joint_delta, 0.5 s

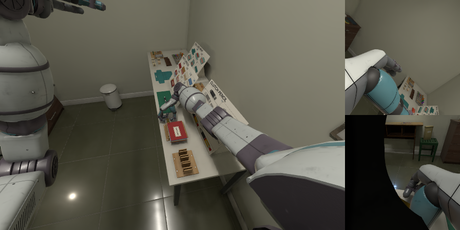R joints 57 20 -29 35 77 -97 -65, 707 -238 22, -50 12 -86, 27 96 -2, 17, tips 24 32 133, 26 84 136, 9 55 93. L joints 63 13 -18 118 26 -89 98, 717 18 692, 47 -83 -30, -86 -51 4, 119, tips 21 14 152, 30 -130 154, 6 -130 154. Torso joints 567. Base. Head -22 46. Camera 103 -30 749, 64 -26 -72, -38 -93 0

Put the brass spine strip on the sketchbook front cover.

R500500500500500500500491t500505500i501491500m500499500 B500500500 E500500
